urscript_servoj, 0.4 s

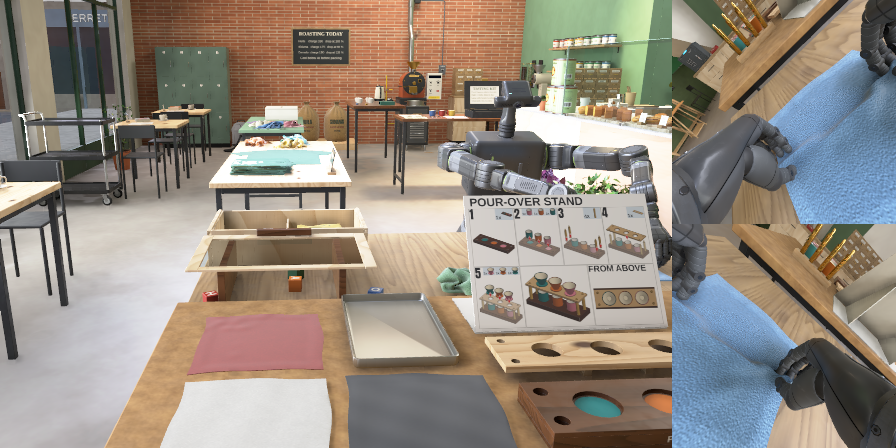R joints 97 -10 -94 26 -110 52 -144, 746 48 815, 4 2 -100, 99 14 4, 1, tips 18 44 120, 23 60 124, 4 60 124, -13 59 121, -28 61 109. L joints 107 31 -112 59 85 -42 32, 737 251 817, 3 0 -100, -100 6 -3, 18, tips 15 -28 125, 21 -60 126, 4 -62 125, -13 -61 121, -28 -63 109. Torso joints 175. Base. Camera 2404 -723 1391, -97 2 -26, 2 100 0
servoj([1.6941, -0.1712, -1.6376, 0.4575, -1.9197, 0.9004, -2.5081]) # right
rq_move(253) # right
set_thumb([0.018, 0.044, 0.120]) # right
set_index([0.023, 0.060, 0.124]) # right
set_middle([0.004, 0.060, 0.124]) # right
set_ring([-0.013, 0.059, 0.121]) # right
set_little([-0.028, 0.061, 0.109]) # right
servoj([1.8666, 0.5466, -1.9633, 1.0280, 1.4834, -0.7335, 0.5587]) # left
rq_move(207) # left
set_thumb([0.015, -0.028, 0.125]) # left
set_index([0.021, -0.060, 0.126]) # left
set_middle([0.004, -0.062, 0.125]) # left
set_ring([-0.013, -0.061, 0.121]) # left
set_little([-0.028, -0.063, 0.109]) # left
set_torso([0.175])
set_base([0.000, 0.000, 0.0000])

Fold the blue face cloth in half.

servoj([1.6890, -0.1767, -1.6368, 0.4451, -1.9162, 0.9000, -2.5157]) # right
rq_move(255) # right
set_thumb([0.021, 0.073, 0.104]) # right
set_index([0.020, 0.039, 0.116]) # right
set_middle([0.004, 0.048, 0.120]) # right
set_ring([-0.013, 0.055, 0.121]) # right
set_little([-0.028, 0.056, 0.109]) # right
servoj([1.8599, 0.5439, -1.9639, 1.0208, 1.4847, -0.7306, 0.5548]) # left
rq_move(247) # left
set_thumb([0.015, -0.036, 0.125]) # left
set_index([0.021, -0.051, 0.126]) # left
set_middle([0.004, -0.054, 0.125]) # left
set_ring([-0.013, -0.055, 0.121]) # left
set_little([-0.027, -0.055, 0.109]) # left
set_base([0.000, 0.000, 0.0001])
